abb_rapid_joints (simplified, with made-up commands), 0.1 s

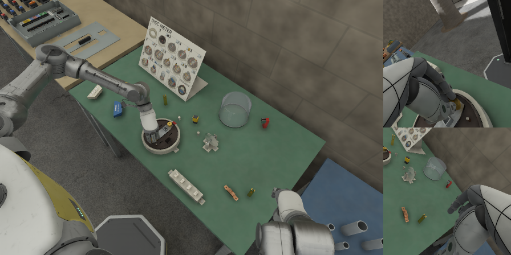R joints 33 106 -41 126 94 -37 7, 525 -439 312, 0 0 -100, 87 50 0, 54, tips 11 2 134, 16 99 135, 7 47 80, -11 43 71. L joints 60 56 -80 106 113 -51 -71, 507 148 75, -2 -6 -100, 42 90 -6, 4, tips 17 -39 133, 25 -58 135, 7 -60 135, -11 -54 131. Torso joints 869. Base. Camera 229 -372 1044, 39 36 -84, 68 -73 1
T_ROB_R: MoveAbsJ [32.6,105.9,-41.1,126.1,94.1,-36.7,6.8], v10, fine, tool0;
T_ROB_R: g_MoveTo 54.3;
T_ROB_R: Set_thumb [10.7,2.4,133.6];
T_ROB_R: Set_index [16.4,99.2,135.4];
T_ROB_R: Set_middle [6.9,46.7,80.2];
T_ROB_R: Set_ring [-10.8,43.4,70.9];
T_ROB_L: MoveAbsJ [60.2,55.7,-79.9,105.8,112.8,-51.0,-70.8], v10, fine, tool0;
T_ROB_L: g_MoveTo 3.5;
T_ROB_L: Set_thumb [16.8,-39.3,133.0];
T_ROB_L: Set_index [24.7,-58.5,134.7];
T_ROB_L: Set_middle [6.7,-59.5,135.5];
T_ROB_L: Set_ring [-11.4,-54.4,131.2];
Set_torso [869.2];
Set_base [0.0,0.0,0.0];

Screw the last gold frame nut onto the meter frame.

T_ROB_R: MoveAbsJ [32.6,105.8,-41.1,126.0,94.1,-36.9,6.9], v10, fine, tool0;
T_ROB_R: g_MoveTo 54.5;
T_ROB_R: Set_thumb [10.7,2.3,133.6];
T_ROB_R: Set_index [16.4,99.3,135.4];
T_ROB_R: Set_middle [6.9,47.1,80.0];
T_ROB_R: Set_ring [-10.8,43.5,70.3];
T_ROB_L: MoveAbsJ [59.8,55.4,-79.9,105.3,112.8,-51.1,-71.3], v20, fine, tool0;
T_ROB_L: g_MoveTo 0.0;
T_ROB_L: Set_thumb [16.8,-47.9,130.0];
T_ROB_L: Set_index [23.7,-53.5,132.8];
T_ROB_L: Set_middle [6.7,-55.5,133.5];
T_ROB_L: Set_ring [-11.4,-54.3,131.2];
